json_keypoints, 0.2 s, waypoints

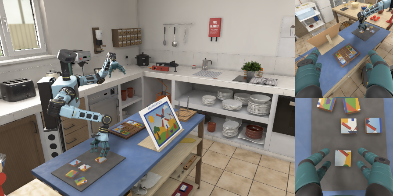R 287 -569 70, -29 -27 -92, -69 72 1, 67, tips 19 -42 131, 19 41 131, -19 42 131, -19 -42 131. L 464 84 436, 15 -80 -58, -99 -9 -13, 112, tips 19 66 131, 19 -66 131, -19 -66 131, -19 66 131. Base. Camera 389 -1820 848, 17 93 -32, 98 -18 -2
{"right": {"points": [322.0, -536.5, 180.5, 317.1, -600.3, 70.1, 257.2, -537.5, 70.6], "thumb": [18.6, -41.7, 131.1], "index": [18.6, 41.3, 131.4], "middle": [-18.6, 41.5, 131.1], "ring": [-18.6, -42.0, 131.3]}, "left": {"points": [445.9, 180.0, 505.4, 399.2, 77.5, 427.6, 529.2, 89.5, 445.2], "thumb": [18.6, 66.1, 131.0], "index": [18.6, -66.2, 131.0], "middle": [-18.6, -66.2, 131.0], "ring": [-18.6, 66.2, 131.0]}, "base": [0.0, 0.0, 0.000]}

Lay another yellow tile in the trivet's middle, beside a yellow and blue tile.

{"right": {"points": [320.3, -543.0, 174.0, 311.6, -607.9, 64.4, 254.4, -542.4, 64.7], "thumb": [18.6, -41.3, 131.1], "index": [18.6, 41.0, 131.4], "middle": [-18.6, 42.4, 131.1], "ring": [-18.6, -42.2, 130.9]}, "left": {"points": [445.9, 180.1, 505.3, 399.3, 77.6, 427.5, 529.3, 89.6, 445.3]}, "base": [0.1, -0.1, 0.000]}
